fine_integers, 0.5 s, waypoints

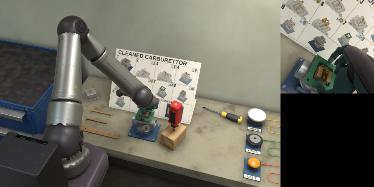R 517 -115 117, 0 2 -100, 100 -1 0, 39, tips 15 10 118, 15 84 119, 6 45 64, -10 41 58, -22 41 52. Base. Camera -445 -399 1097, 72 23 -65, 30 -95 0
51722,-11547,11681,-22231,-21987,-317,3940,1498,1005,11782,1486,8427,11893,633,4465,6431,-991,4127,5758,-2169,4110,5228,0,0,0

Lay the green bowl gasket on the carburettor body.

51740,-11579,10941,-22232,-22004,-293,3223,1515,1428,11818,1523,7911,11925,634,4473,6432,-991,4227,5758,-2134,4113,5213,12,-3,-5
